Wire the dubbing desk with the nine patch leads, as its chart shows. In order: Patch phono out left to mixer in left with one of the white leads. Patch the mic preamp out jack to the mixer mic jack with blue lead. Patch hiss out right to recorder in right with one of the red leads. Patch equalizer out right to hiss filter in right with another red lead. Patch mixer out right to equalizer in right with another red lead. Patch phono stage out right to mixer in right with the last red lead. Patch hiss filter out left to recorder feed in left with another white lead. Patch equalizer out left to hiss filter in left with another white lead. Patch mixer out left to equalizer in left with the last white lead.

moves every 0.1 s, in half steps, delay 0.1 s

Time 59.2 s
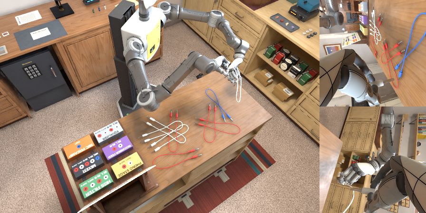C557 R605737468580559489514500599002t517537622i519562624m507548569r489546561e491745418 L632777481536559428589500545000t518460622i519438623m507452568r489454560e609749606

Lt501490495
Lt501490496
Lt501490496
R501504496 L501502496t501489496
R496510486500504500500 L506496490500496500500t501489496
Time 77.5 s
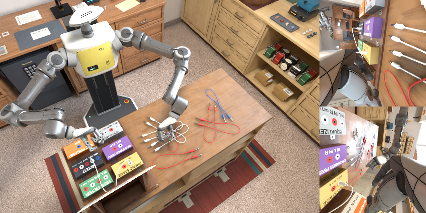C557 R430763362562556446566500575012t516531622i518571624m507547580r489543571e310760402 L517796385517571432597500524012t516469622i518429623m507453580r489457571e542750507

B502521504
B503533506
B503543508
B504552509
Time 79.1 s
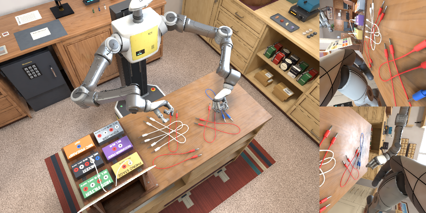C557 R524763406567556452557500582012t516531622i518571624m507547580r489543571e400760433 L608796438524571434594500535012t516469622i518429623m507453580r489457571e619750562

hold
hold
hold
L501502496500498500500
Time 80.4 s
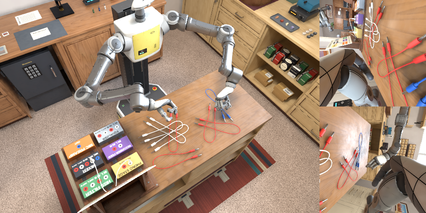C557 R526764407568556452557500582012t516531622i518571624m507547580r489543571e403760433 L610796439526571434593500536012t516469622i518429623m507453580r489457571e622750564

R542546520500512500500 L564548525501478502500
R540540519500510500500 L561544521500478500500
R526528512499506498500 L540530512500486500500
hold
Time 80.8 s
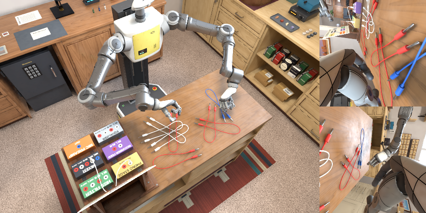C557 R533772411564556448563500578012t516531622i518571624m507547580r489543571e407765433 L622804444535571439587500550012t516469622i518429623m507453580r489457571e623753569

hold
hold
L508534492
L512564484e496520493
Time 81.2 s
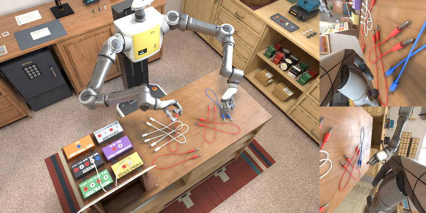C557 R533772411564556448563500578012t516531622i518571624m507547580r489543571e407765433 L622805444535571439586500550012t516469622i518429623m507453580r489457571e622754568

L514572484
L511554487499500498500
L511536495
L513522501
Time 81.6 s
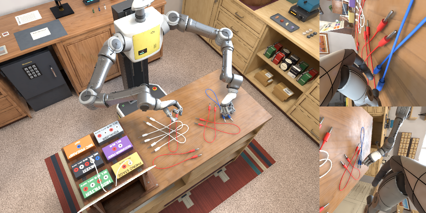C557 R534772411564556448563500578012t516531622i518571624m507547580r489543571e407765433 L624817442536571439587500550012t516469622i518429623m507453580r489457571e621760565

L513518503
L508518500
L506518498
hold
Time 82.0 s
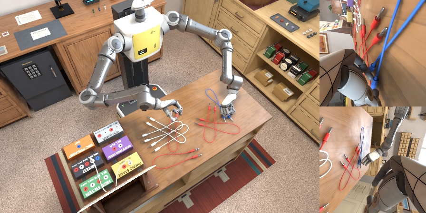C557 R533772411565556448563500578012t516531622i518571624m507547580r489543571e407765433 L625819442536570438586500550012t516469622i518429623m507453580r489457571e620762565

hold
hold
L504508499i500500501
L504502499
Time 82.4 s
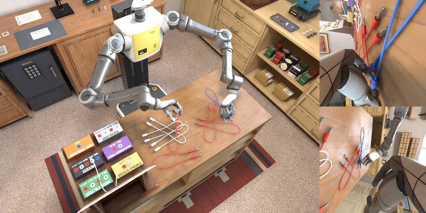C557 R534772411565556448563500578012t516531622i518571624m507547580r489543571e407766433 L625819442535570438586501550012t516469622i518429623m507453580r489457571e620762566

L511502501
L516502504
L518504506
L516508504
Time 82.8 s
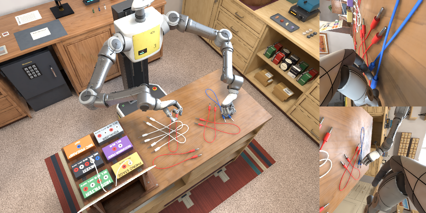C557 R534772411564556448563500578012t516531622i518571624m507547580r489543571e407765433 L627819443536571439587500550012t516469622i518429624m507453580r489457571e621761567

L513512503
L510514499i500500499
L506512498
hold
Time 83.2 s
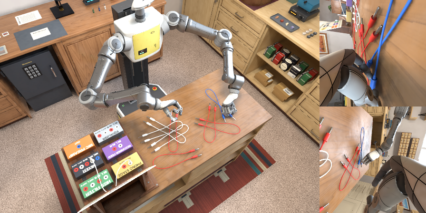C557 R534772411564556448563500578012t516531622i518571624m507547580r489543571e407765433 L628820444536571439586500550012t516469622i518429624m507453580r489457571e621763567

hold
hold
hold
Lt500499500
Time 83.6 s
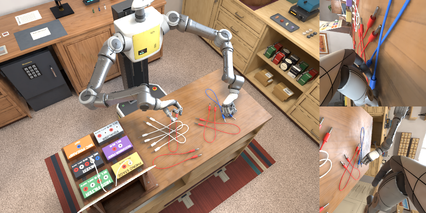C557 R534772411564556448563500578012t516531622i518571624m507547580r489543571e407765433 L628820444536571439586500550012t516469622i518429623m507453580r489457571e621763567

Lt501496500i501504501
Lt501495500
L505506497500500500500t501495500i501505500
Lt501495500i501506500
Lt501495500i501506500
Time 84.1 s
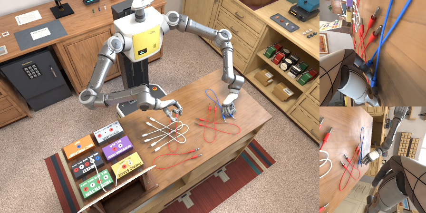C557 R533772411565556448563500578012t516531622i518571624m507547580r489543571e407765433 L628820444536570439586500550004t517463622i518433624m507453580r489457571e621763567

Lt501495500i501506500
Lt500498499i500503498
Lt501492496i502509495m500500498r500500498
Lt502485494i503515492m500500496r500500497
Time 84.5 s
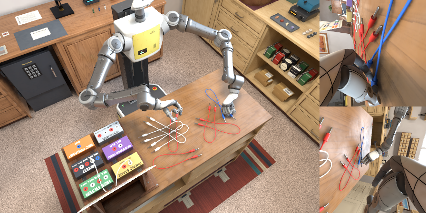C557 R533772411565556448563500578012t516531622i518571624m507547580r489543571e407765433 L628820444536570439586500550001t518461622i519435623m507453580r489457571e621763567

Lt502482493i503516492r500500497
L504488499t501483493m500500497r500500497
L504458499t502482492i502515493m500500497r500500497e513460517
L505424497500498500500t501486494i501512495m500500497r500500497e516438521
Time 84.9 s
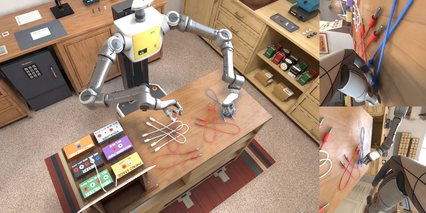C557 R534772411564556448563500578012t516531622i518571624m507547580r489543571e407765433 L629816444536570439586500550000t518460622i519437623m507453575r489457566e621760568

L504404499500494500500t501491496i501507497m500500497r500499497e517422525
L503394497500486500500t501492497i501506498m500500497r500499497e514422529
L503392497501480502500t501492497m500500497r500499497e511422526
R506502500 L505394497501474502500t501492497m500500497e507428527
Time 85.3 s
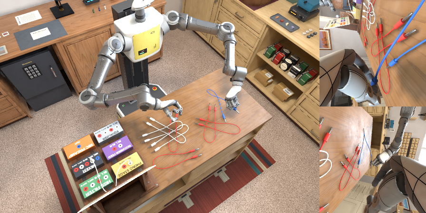C557 R534772411565556448563500578012t516531622i518571624m507547580r489543571e407765433 L629794445541571442582500558000t518461622i519436623m507453571r489455562e623746570

R511502503 L505396497501472502500t501492497m500499498r500499498e505440526
R519502510 L505394497500468500500e502450516
R527502518501498502500 L505392497500466500500t501492497m500499499r500498499e501458510
R538508525 L505394497501464502500t501491497m500499499e499462502
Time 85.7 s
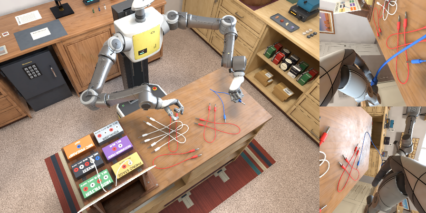C557 R537772413565556448563500578012t516531622i518571624m507547580r489543571e410766432 L630772445552571453567500574000t518461622i519436623m507452569r489454560e624736571

R550510533500496500500 L507396496501462502500t501492497e495456497
R560516542 L507398496500462500500t501492497e492448492
R568520548502496499500 L505400497500462500500t501491496
R576522555502496499500 L505400497501462502500t501489496i502509497
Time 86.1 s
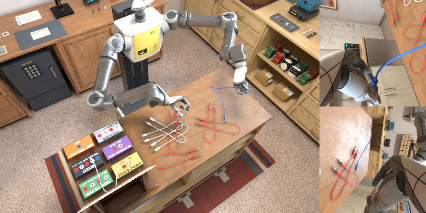C557 R549774422566556450561500579012t516531622i518571624m507547580r489543571e421770431 L631750446562571468545500589001t518461622i519436623m507451568r489453560e622727567

R581526560500496500500 L505404497501462502500t501487495i502510496
R584530561500496500500 L505406495500462500500t501486494i502512495
R584532561500496500500 L505408495502462499500t502484493i502514494
R584534561499496498500 L503404495502462499500t502482492i503515493
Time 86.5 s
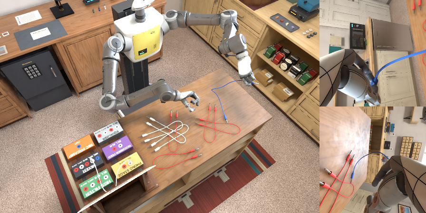C557 R566779435567557452559500581012t516531622i518571624m507547580r489543571e438777433 L633730446568572486519500598000t518460623i519437623m507451568r489453560e617718558

R581538558499496498500 L503400495500464500500t502482492e466430463
R574538553500494500500 L503396495500464500500t502482492e459428461
R564534548 L505394495500464500500t502483492e452428457
R551532536 L505396495502466499500t502483492i499515492e445432456
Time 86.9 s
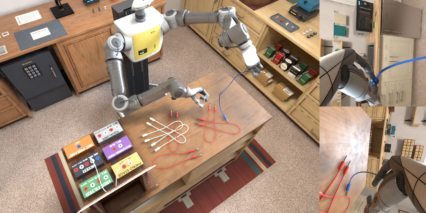C557 R581786446568557454556500583012t516531622i518571624m507547580r489543571e453782437 L633708447568573504493501600000t518460622i523437624m507451568r489453560e608705548

R538528525499498498500 L502394493502470499500t502483492e440432458
R524522514 L500410494502482499500e447442470
R512514507500498500500 L500434494
R507508502 L503464495499498498500
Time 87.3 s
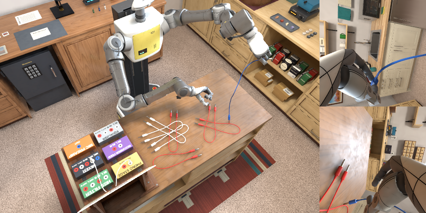C557 R587790451569556454555500583012t516531622i518571624m507547580r489543571e458785440 L633689447567573514479500598000t518460622i519436623m507451568r489453560e597694539

hold
Lt502485494i501512495
Lt502491496i501507498m500500499
Lt502492496i501505498
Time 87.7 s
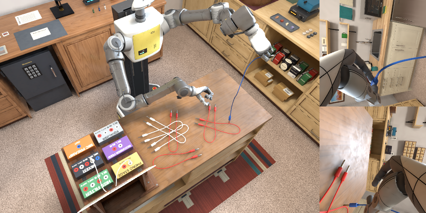C557 R587790451569556454555500583012t516531622i518571624m507547580r489543571e459785440 L634688447567573514478501598000t518460623i519436624m507451568r489453560e596693538

R499504498
L501502496i501506497
R499504498 L500502494i501507497
hold
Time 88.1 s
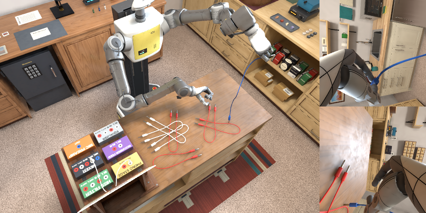C557 R587790451569556454555500583012t516531622i518571624m507547580r489543571e459785440 L634688447567573514478501598000t518460622i519436624m507451567r489453560e596693538

R499504498
L501502496
hold
hold
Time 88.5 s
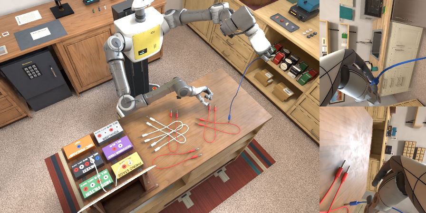C557 R587790451569556454555500583012t516531622i518571624m507547580r489543571e458785440 L633688447567573514479501598000t518460622i519436624m507451567r489453560e595693538

hold
L501502496
hold
hold
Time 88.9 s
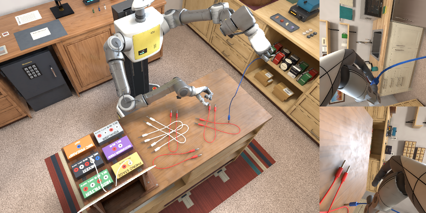C557 R587790451569556454555500583012t516531622i518571624m507547580r489543571e458785440 L633687447567573514479501598000t518460622i519436624m507451567r489453560e595693538

hold
hold
hold
hold
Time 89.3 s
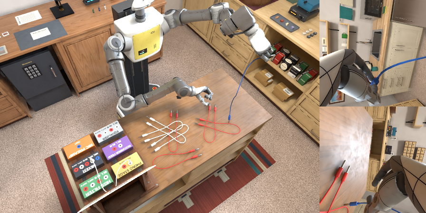C557 R587790451569556454555500583012t516531622i518571624m507547580r489543571e458785440 L633687447567573514479501598000t518460622i519436624m507451567r489453560e595693538

hold
hold
hold
hold
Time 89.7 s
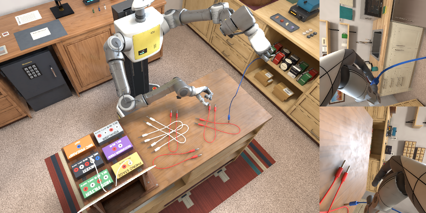C557 R587790451569556454555500583012t516531622i518571624m507547580r489543571e458785440 L633687447567573514479501598000t518460622i519436624m507451567r489453560e595693538

hold
R530522488493502498500
R559542481484506496500
R576554476480508495500
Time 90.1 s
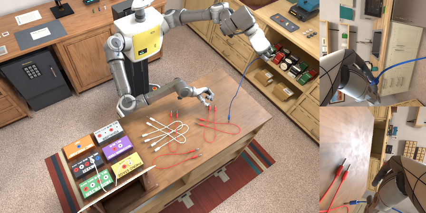C557 R592794449569553451556503582012t516531622i518571624m507547580r489543571e463787443 L633687447567573514479501598000t518460622i519436624m507451567r489453560e595693538

R576552474478508495500
R574552473478508495500
R572552473478510495500
R574554475480510495500
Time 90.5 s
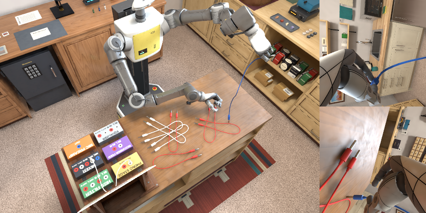C557 R607803444567543440561514578012t516531622i518571624m507547580r489543571e475791451 L633687447567573514479501598000t518460622i519436624m507451567r489453560e595693538

R572550473480508495500
R560536470
R547520467
R533506469
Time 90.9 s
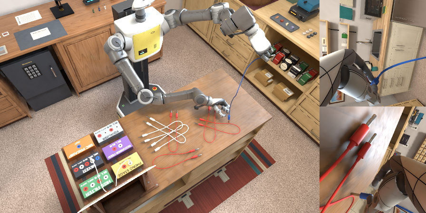C557 R619810438565536434564519574012t516531622i518571624m507547580r489543571e486790458 L634688447567573514479501598000t518460622i519436624m507451567r489453560e595693538

R525502475
R512502484
hold
hold
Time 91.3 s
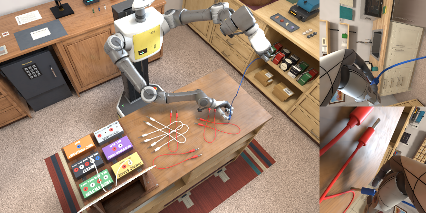C557 R622809435566536434564519574012t516531622i518571624m507547580r489543571e490787458 L633687447567573514479501598000t518460622i519436624m507451567r489453560e595693538

hold
hold
hold
R503504495
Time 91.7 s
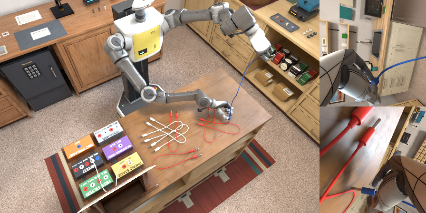C557 R622809435565536434565519574012t516531622i518571624m507547580r489543571e489787458 L633687447567573514479501598000t518460622i519436624m507451567r489453560e595693538

hold
hold
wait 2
R503504495t500501500i500498500
R504504493t501505500i501495500 Lt501494498m500500501
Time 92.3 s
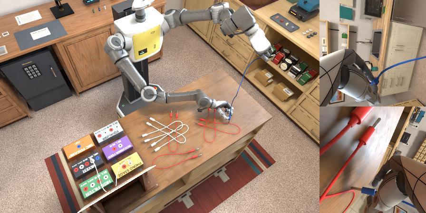C557 R622809434565536434565519574011t516531622i518571624m507547580r489543571e490787458 L633687447567573514479501598000t518460622i519436624m507451567r489453560e595693538

Ri501495500
Rt501505500i501494500
Rt501505500i500495500 Li501506497
R499500496i500495500 L498502494501500502500
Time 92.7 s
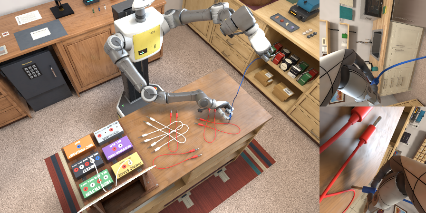C557 R623809434565536434565519574002t517537622i519564624m507547580r489543571e490786458 L633687447567573514479501598000t518460622i519436624m507451568r489453560e595693538

R485480489t500502499i500497498 L489510490499500511500
R467460484501500498500t500507497i501492495m500500498r500501498 L478518485497500519500t501495498
R444444475503500497500t501512495i502488493m500500496r500500497 L461530477493500531500
R426442470506500498500t501513495i502488494r500500497e421496444 L449538472493500537500i501505498
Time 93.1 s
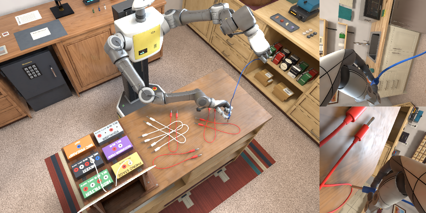C557 R616802432566536434565518574001t518538622i519562623m507547577r489544569e483785452 L629691445557581512479500598000t518460622i519436623m507451568r489453560e595694536

R414442462508498500500t501513496m500500497r500500497e412488440 L442546467492500539500
R409450461508496500500t501512496m500500497r500500497e406480440 L438550467492498539500t501494498i501506498
R405456459509496502500t501512496m500500497r500500497 L436552467492498539500
R401462460509496504500t501512496m500500497r500501497 L434554468492500539500
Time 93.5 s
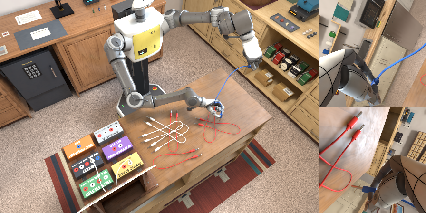C557 R598791425567539437564514576000t518538622i519562623m507547573r489544565e465781441 L615701439533594508478500597000t518460622i519436624m507451568r489453560e595698534

R401466460509496504500t501512496m500500497r500501497 L433554466491500537500t501493498i501507497
R399468460509496502500t501512496m500500497r500501497 L433556466492500539500t501492497i501508496
R398472458509496504500t501512496m500501497 L433556466492500539500t501490497i501509496e520528505
R398476458509496504500t501512496r500501498 L433556466492500539500t502489496i502510495
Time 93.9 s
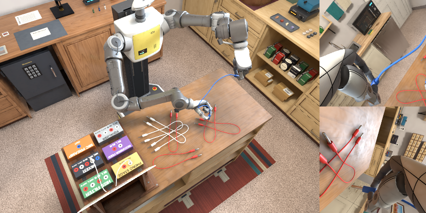C557 R576784418568544441561511578000t518538622i519563623m507547569r489545562e445773432 L599712433507600502478500597000t518460622i519436623m507451568r489453560e597705532

R398476458509496504500t501512496m500501498 L432558468492498539500t501488495i502512495
R396478459509496504500t501512496m500501499r500501499e391452487 L432560468492498539500t501487494i502512494
R398480456510496506500t501512495 L433558466489500538500t501486495i502513494
R398482458510496506500t501512495 L433560466490500540500t502486495
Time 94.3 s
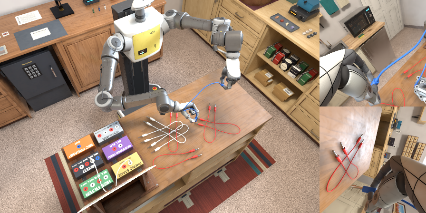C557 R555779410568548445559507580001t518538622i519563623m507548568r489546560e424764429 L583723426480598495477500597000t518460622i519436624m507451568r489453560e600715530

R400482458509498504500t501512496 L436560467490500540500t502486495
R403484459509496504500t501512496 L436558469492500539500t502487494
R405484460510496506500t501512496 L439556470492500539500e513558501
R409484461510496506500t501512496 L441554470490498540500t501489495i502512495e514560505
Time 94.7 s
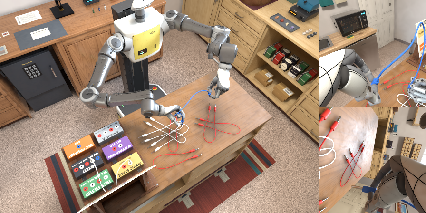C557 R534775403568553450557504582001t518538622i519563623m507549568r489546560e407756431 L568734420454588490477499597000t518459622i519436624m507451568r489453560e602728528

R416486464510498506500t501512496 L447552472490498540500t501487495i502513494
R426484468509498504500t501512496 L452546475489500538500t502487494
R444488475509498504500t501512495 L466538482492500531500t502487494
R466492482t501512495 L481526489493500522500t502487494
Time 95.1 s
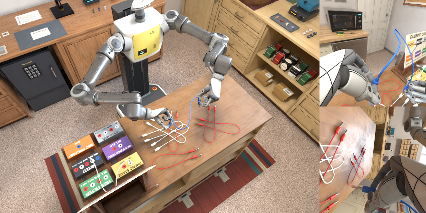C557 R518771397568558454556501583001t518538622i519563623m507549568r489546560e397753434 L556743415434573484476500597000t518459622i519436624m507451568r489453560e602742527

R487498489t501512495 L494512493497500513500t501489495i502511495
Rt501512496 Lt501493497i502507497m500500499
Rt501512496 Lt500494498i501506498
Rt501512496i502488495
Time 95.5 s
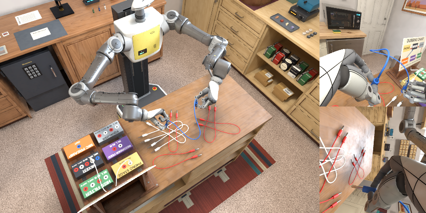C557 R516771396567558455556500583001t518538622i519563623m507549568r489546560e396753435 L555744415430569483476500597000t518460622i519436624m507451567r489453560e602744527

Rt501512495
Rt501512496
R504502499t501512495 L506504498
R506502500t501512495 L508504500
